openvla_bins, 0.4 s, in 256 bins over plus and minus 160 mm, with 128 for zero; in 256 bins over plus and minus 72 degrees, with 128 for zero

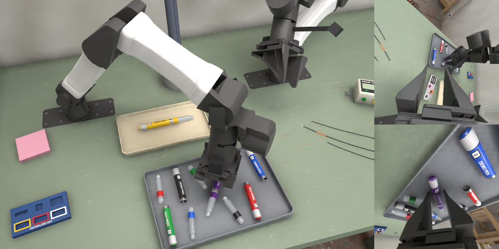R 78 116 792, -6 80 59, 95 23 -21, 32. L 236 -102 773, -18 98 -3, -81 -16 -57, 40. Camera 714, -1 -62 -78

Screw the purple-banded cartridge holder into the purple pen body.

117 95 92 128 127 129 109 128 128 128 128 128 128 137
